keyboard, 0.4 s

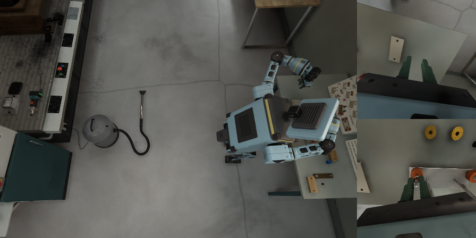R 1143 1715 607, -1 100 0, 29 0 -96, 15. L 1050 1625 903, 0 100 0, -3 0 100, 27. Base. Camera 1793, -2 94 35, 100 2 0

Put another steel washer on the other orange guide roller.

R> d2 f8 x14
